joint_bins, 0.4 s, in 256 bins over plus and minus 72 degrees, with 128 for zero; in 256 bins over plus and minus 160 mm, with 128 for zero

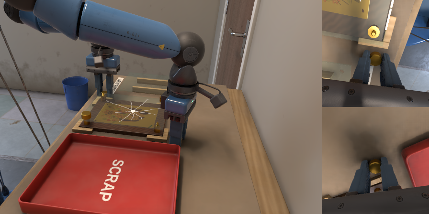R joints -13 39 36 0 -76 -152, 624 -91 33, 0 0 -100, -27 -96 0, 24. L joints -18 -8 104 0 -96 108, 370 121 35, 0 0 -100, -100 0 0, 23. Torso joints 803. Base. Camera 622 -622 401, -8 88 -47, 99 11 5

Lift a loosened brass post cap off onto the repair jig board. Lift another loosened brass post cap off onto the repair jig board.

128 128 127 128 128 128 95 128 128 127 128 129 128 96 128 128 128 128
